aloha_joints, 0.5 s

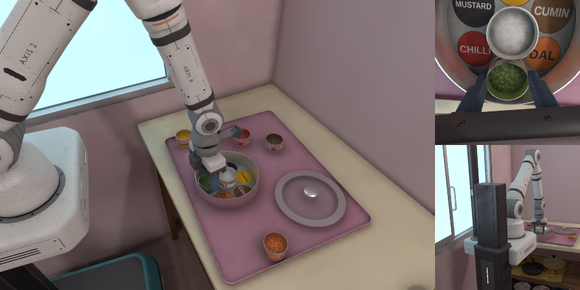R joints 1 39 125 0 16 -14, 475 -4 48, -1 0 -100, 24 -97 0, 55. Torso joints 562. Base. Camera 340 -521 680, 22 70 -68, 95 -32 -2
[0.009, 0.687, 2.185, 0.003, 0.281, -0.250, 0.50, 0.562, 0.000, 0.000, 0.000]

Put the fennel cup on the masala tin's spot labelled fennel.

[0.010, 0.692, 2.183, 0.002, 0.279, -0.258, 0.64, 0.562, 0.000, 0.000, 0.000]
